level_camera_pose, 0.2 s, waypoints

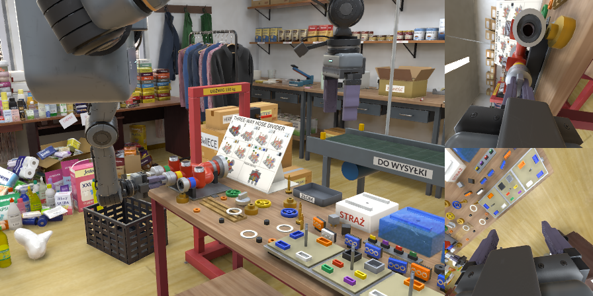R 252 153 887, 0 100 0, 13 0 -99, 94. L -253 541 1562, 80 0 59, 0 100 0, 13. Base. Camera 606, 0 25 97, 100 2 0
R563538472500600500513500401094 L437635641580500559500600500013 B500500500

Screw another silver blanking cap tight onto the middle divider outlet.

L436635641580500559500600501024
